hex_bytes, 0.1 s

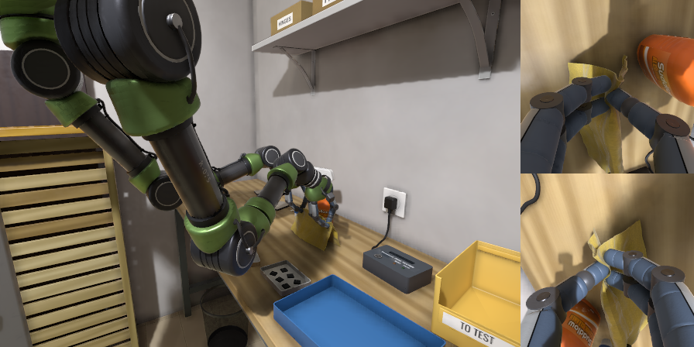R 202 347 831, 25 96 11, -91 27 -32, 0, tips 0 -7 146, 12 5 147, -12 5 147. L 139 349 971, 24 96 11, 93 -26 25, 0, tips 0 8 146, 12 -5 147, -12 -4 146. Camera 1237, -1 22 98, 100 2 0

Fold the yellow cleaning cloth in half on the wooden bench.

7FB7C27F58D57F3800FFF80080080080080080080080080080A8437F172D820801FFF800800800800800800800800800
